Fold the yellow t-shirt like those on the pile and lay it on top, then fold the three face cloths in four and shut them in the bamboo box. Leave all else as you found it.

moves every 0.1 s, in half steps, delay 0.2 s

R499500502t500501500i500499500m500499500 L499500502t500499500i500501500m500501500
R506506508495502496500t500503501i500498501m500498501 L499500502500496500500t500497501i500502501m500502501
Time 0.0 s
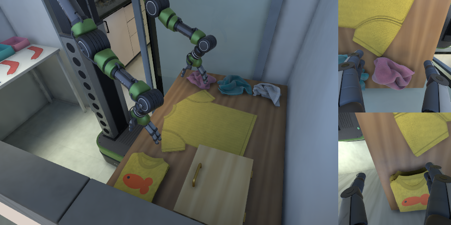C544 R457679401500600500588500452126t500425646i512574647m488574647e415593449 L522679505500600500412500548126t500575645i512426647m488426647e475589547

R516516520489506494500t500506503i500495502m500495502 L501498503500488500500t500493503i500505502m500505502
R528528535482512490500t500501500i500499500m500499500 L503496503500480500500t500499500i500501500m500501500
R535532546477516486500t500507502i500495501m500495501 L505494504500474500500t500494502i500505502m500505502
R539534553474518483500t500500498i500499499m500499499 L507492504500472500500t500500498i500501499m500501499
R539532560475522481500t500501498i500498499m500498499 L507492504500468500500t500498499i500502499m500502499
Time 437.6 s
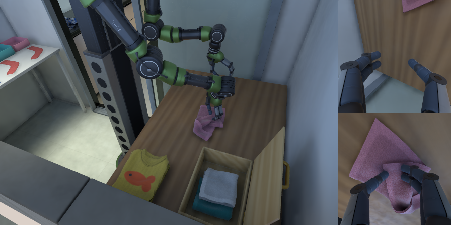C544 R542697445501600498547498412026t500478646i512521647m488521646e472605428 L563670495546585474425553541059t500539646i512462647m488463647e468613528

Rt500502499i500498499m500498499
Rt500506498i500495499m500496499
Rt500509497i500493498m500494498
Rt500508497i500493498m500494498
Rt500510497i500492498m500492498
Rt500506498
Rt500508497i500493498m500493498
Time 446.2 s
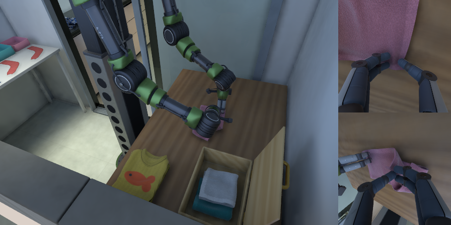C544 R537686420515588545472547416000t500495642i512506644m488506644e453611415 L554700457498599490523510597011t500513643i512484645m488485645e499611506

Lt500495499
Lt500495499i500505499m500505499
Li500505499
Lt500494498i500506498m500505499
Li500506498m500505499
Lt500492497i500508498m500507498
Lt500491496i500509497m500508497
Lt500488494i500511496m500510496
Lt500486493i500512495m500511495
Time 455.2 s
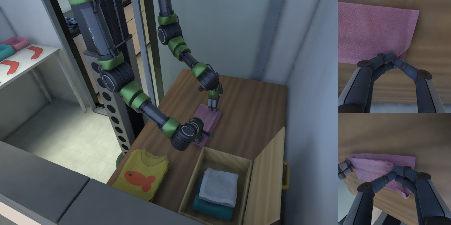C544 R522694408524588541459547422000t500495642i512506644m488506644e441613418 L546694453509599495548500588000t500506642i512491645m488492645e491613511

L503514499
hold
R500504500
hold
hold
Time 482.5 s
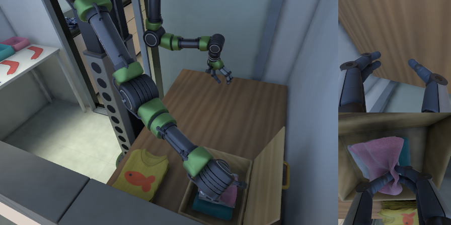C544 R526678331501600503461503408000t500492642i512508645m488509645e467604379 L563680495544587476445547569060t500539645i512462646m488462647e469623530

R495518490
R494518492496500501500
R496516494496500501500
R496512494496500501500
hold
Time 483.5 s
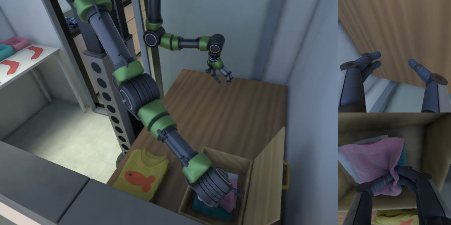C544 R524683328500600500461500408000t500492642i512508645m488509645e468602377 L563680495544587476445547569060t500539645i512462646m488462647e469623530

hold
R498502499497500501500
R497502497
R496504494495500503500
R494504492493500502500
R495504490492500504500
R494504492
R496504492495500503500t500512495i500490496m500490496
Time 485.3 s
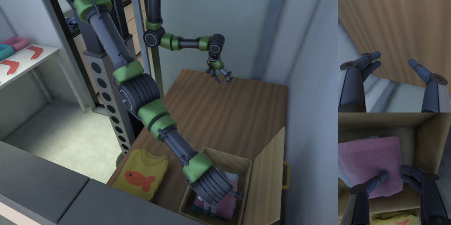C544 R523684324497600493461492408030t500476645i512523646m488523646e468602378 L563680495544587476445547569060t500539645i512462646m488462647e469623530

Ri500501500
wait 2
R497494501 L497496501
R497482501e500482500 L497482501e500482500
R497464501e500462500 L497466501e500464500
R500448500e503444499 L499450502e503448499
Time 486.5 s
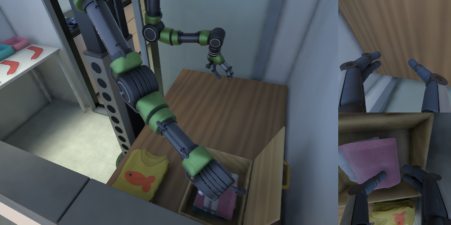C544 R523674323497600492461491408034t500474645i512525647m488525646e468592377 L563671495544587476445547569060t500539645i512462646m488462647e469613530

hold
hold
hold
R500494506498498499500
R500486513497494497500t500499500i500501500m500501500
R502478520496492494500
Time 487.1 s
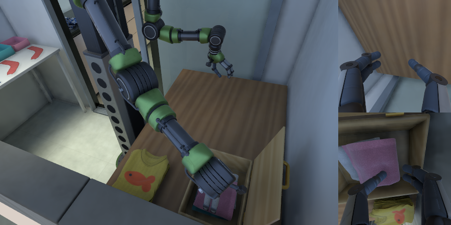C544 R523673323497600492461491408034t500474645i512525647m488525646e468592378 L563670495544587476445547569060t500539645i512462646m488462647e469613530

R502474524496490494500m500501500
R504470527494490492500
R504468531494490492500t500499500i500501500m500501500
R504466533494488492500
R506464534494488492500m500501500
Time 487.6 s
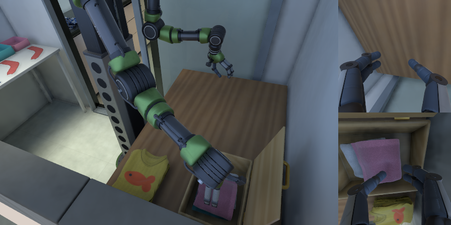C544 R523668327501599489467490406036t500473645i512526647m488526646e464597384 L563670495544587476445547569060t500539645i512462646m488462647e469613530

R506464534495488490500
R506464534495488490500t500499500i500501500m500501500
R504464533493488489500
R504464533492488491500i500501500m500501500
R504466531494488492500
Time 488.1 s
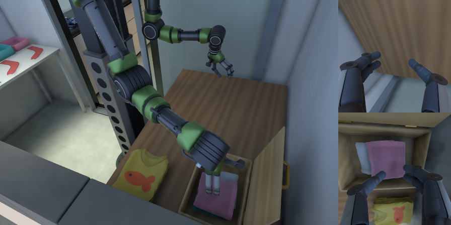C544 R525661333509599485473488404038t500472645i512527647m488527647e460602391 L563670495544587476445547569060t500539645i512462646m488462647e469613530

R505468529494488492500
R504472527496490492500
R503476522496492494500
R501484515
hold
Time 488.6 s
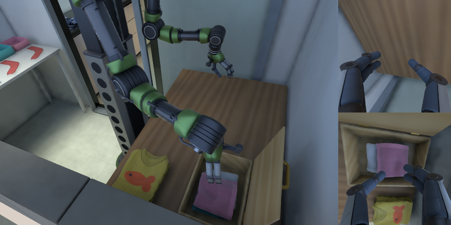C544 R526655339515597482480486403039t500471645i512527647m488527647e458605396 L563670495544587476445547569060t500539645i512462646m488462647e469613530

hold
hold
hold
R503494505494492494500t500499500i500501500m500501500
R505488510487484487500
R510484514480478483500t500499500
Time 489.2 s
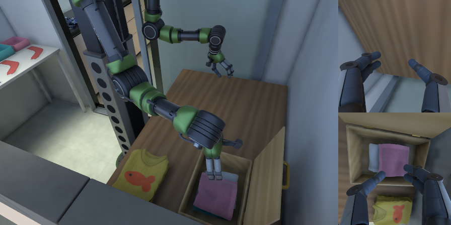C544 R526654340516597482481485403039t500471645i512528647m488528647e457606397 L563670495544587476445547569060t500539645i512462646m488462647e469613530

R511482516479476480500t500499500i500501500m500501500
R513478517477474480500
R515478518477474480500t500499500i500501500m500501500
R518476517477474480500
R520476517479474480500t500499500i500501500m500501500
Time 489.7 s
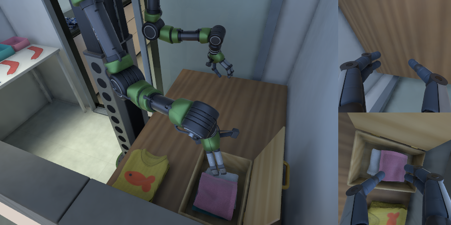C544 R529650342531591473494473404041t500470645i512529647m488529647e453609403 L563670495544587476445547569060t500539645i512462646m488462647e469613530

R521472518478472484500m500501500
R521470518476468490500t500499500i500501500m500501500
R526466517475466494500i500501500m500501500
R528464516474466495500t500499500i500501500m500501500
R532462517476466496500i500501500m500501500
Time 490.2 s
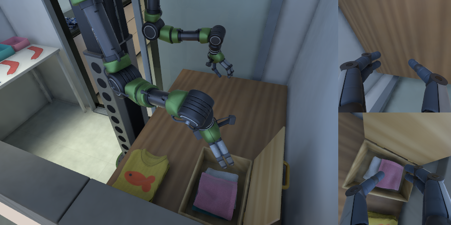C544 R534644345546583467509459409044t500469645i512530647m488530647e450610407 L563670495544587476445547569060t500539645i512462646m488462647e469613530

R535460516476466496500t500499500i500502500m500502500
R537460517474464495500t500499500i500501500m500501500
R539462515474464495500t500498500i500501500m500501500
R540464513474464495500t500499500i500501500m500501500
R540468512475466498500t500499500
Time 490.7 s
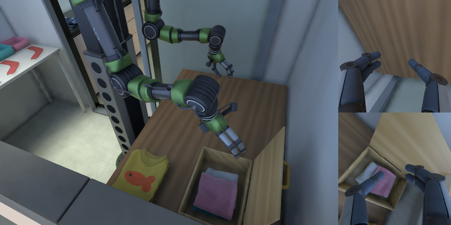C544 R541636348556576465527444422046t500468645i512531647m488531647e452610408 L563670495544587476445547569060t500539645i512462646m488462647e469613530

R541472510477468501500
R544476508480472504500t500499500i500501500m500501500
R546476507482474504500
R549478504484476505500i500501500m500501500
R550478502483476507500
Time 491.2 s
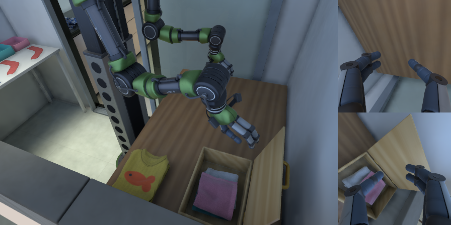C544 R549630350563571467542434438048t500467645i512532647m488532647e457608406 L563670495544587476445547569060t500539645i512462646m488462647e469613530

R552480501483476507500t500499500i500501500m500501500
R555480500483474507500
R558482498483476507500i500501500m500501500
R561484495481476506500
R561486495481476506500t500499500i500501500m500501500
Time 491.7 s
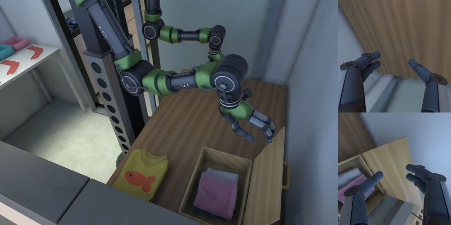C544 R560626350565570470554430454050t500466645i512533647m488533647e466605403 L563670495544587476445547569060t500539645i512462646m488462647e469613530

R563488494483476507500
R561488493483476507500
R546492494
R527496496492490504500
hold
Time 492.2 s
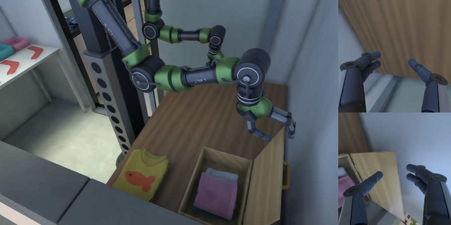C544 R572624348566570472563428471051t500465645i512534647m488534647e475599400 L563670495544587476445547569060t500539645i512462646m488462647e469613530

hold
hold
hold
R497506501t500501500i500499500m500499500
R496512501
R495518503501500503500t500504500i500497500m500497500
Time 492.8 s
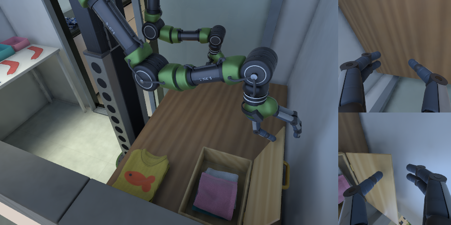C544 R573624348566570472564428473051t500465645i512534647m488534647e477598400 L563670495544587476445547569060t500539645i512462646m488462647e469613530

R493522502t500502500i500498500m500498500
R493526502503500505500t500503500i500497500m500497500
R493528502t500501500i500499500m500499500
R495528503503500505500i500499500m500499500
R494528504
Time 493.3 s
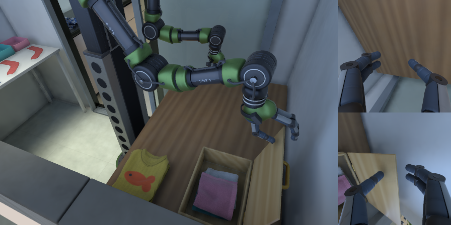C544 R573627348565571473566430473046t500468645i512531647m488531647e476599400 L563670495544587476445547569060t500539645i512462646m488462647e469613530

R494526504503500505500t500504499i500497499m500497499
R494526504t500501500i500499500m500499500
R495524503501500504500t500503500i500497500m500497500
R495520503501500503500t500499500i500500501m500500501
R496514501501500503500
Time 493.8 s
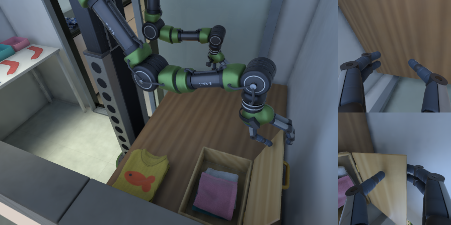C544 R572632349563573474568432472042t500470645i512529646m488529646e476599400 L563670495544587476445547569060t500539645i512462646m488462647e469613530

Rt500499500
hold
R497502501
hold
Ri500500499
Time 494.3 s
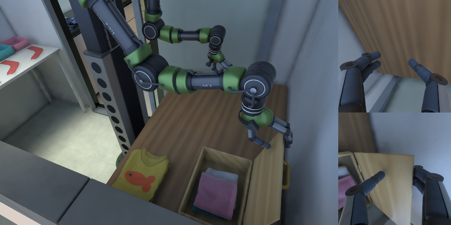C544 R572635349562574474569433471042t500470645i512529646m488529647e476599400 L563670495544587476445547569060t500539645i512462646m488462647e469613530

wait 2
R492498504t500501500i500498500m500498499
R488494504t500506499i500494499m500494498
R483490507t500504500i500496500m500494499
R478488509t500504500i500496500m500496500
R475488511t500503501i500496501m500497501
R473490512499500497500t500504501m500497501
R470490513t500504500i500496500m500496500
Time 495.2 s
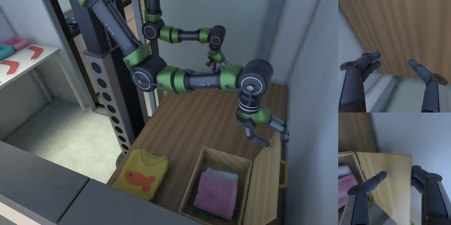C544 R569633350562574474569433471032t500475645i512524646m488524646e474600401 L563670495544587476445547569060t500539645i512462646m488462647e469613530

R468490514t500504499i500497499m500497499
R465492516499500496500t500509497i500492498m500493498
R463494517497500495500t500512496i500490497m500490497
R458498518497500495500t500509497m500492498
R454498518497500495500t500494502i500503501m500503501
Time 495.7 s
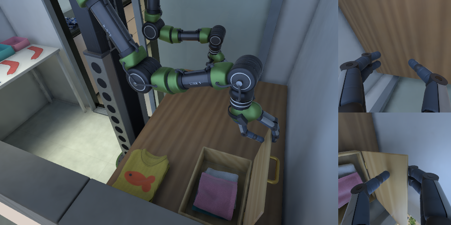C544 R563631352563573474567432472014t500485643i512516645m488516645e469604404 L563670495544587476445547569060t500539645i512462646m488462647e469613530

R449502521497500495500t500490504i500506503m500506503
R446504524498500493500t500490503i500507502
R440508526496500492500t500497501i500503501m500503501
R436512527496500492500m500501500
R434518526496500492500i500499500
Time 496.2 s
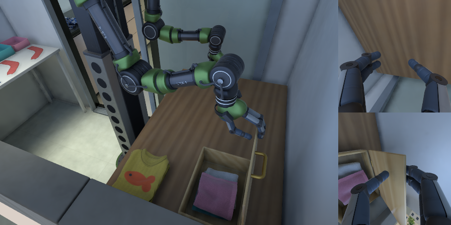C544 R554631356566570472564429473025t500478646i512520647m488520647e459608409 L563670495544587476445547569060t500539645i512462646m488462647e469613530

R433522528497500491500t500501500
R433528528495500490500
R435532529495500490500
R436536527495500490500
R439540526497500491500
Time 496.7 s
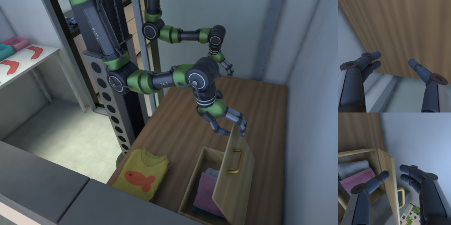C544 R542635361570565470560424475024t500479646i512519647m488520647e444613418 L563670495544587476445547569060t500539645i512462646m488462647e469613530

R439544524497500491500
R441548524495500490500t500501500
R444554523495500490500
R448558523495500490500
R451560521497500491500
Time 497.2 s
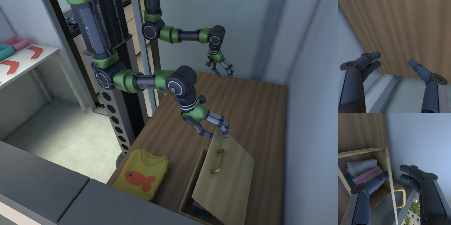C544 R530643366574560469555420477024t500479646i512519647m488520647e430614427 L563670495544587476445547569060t500539645i512462646m488462647e469613530

R455564521497500491500t500502499
R460564518497500491500
R465564516496500492500
R468562513496500492500
R471562511496500492500
